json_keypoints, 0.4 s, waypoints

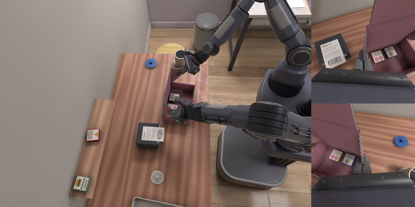R 604 -132 947, 65 24 -72, 38 -93 3, 2. L 607 114 948, 65 -25 -71, -40 -92 -4, 2. Base. Camera 505 579 1904, 17 -46 -87, -97 -21 -8
{"right": {"points": [525.0, -161.4, 1032.5, 599.4, -122.2, 946.2, 607.7, -142.5, 946.8]}, "left": {"points": [529.0, 144.5, 1034.0, 602.9, 104.1, 947.8, 611.6, 124.3, 948.6]}, "base": [0.0, 0.0, 0.000]}

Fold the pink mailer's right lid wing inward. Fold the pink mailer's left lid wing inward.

{"right": {"points": [500.7, -130.5, 1016.9, 591.4, -111.3, 940.0, 593.8, -131.3, 940.4]}, "left": {"points": [503.8, 112.1, 1017.4, 594.7, 91.4, 941.2, 597.4, 111.2, 941.7]}, "base": [-0.3, 0.0, 0.000]}
